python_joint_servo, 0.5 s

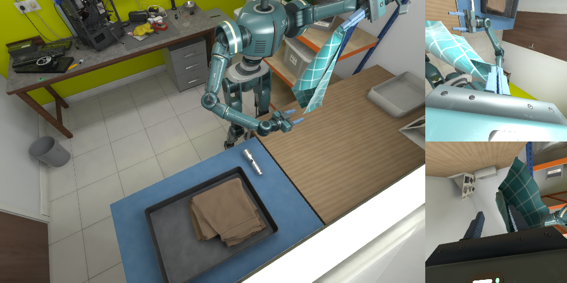R joints 45 39 -59 83 143 -54 -91, 484 -39 218, -1 99 -11, -100 -1 1, 54. L joints 119 34 -78 73 146 -89 -133, 437 66 617, -14 -76 -64, -12 -63 77, 2. Torso joints 472. Base. Camera 908 -689 1021, -50 21 -84, 44 90 -4
right.servo_j([0.792, 0.674, -1.036, 1.449, 2.490, -0.946, -1.586])
right.gripper.move(0.054)
left.servo_j([2.081, 0.601, -1.364, 1.268, 2.552, -1.548, -2.322])
left.gripper.move(0.002)
torso.move(0.472)
base.move(0.000, 0.000, 0.000)

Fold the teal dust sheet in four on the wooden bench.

left.servo_j([2.081, 0.602, -1.364, 1.269, 2.553, -1.547, -2.321])
left.gripper.move(0.000)
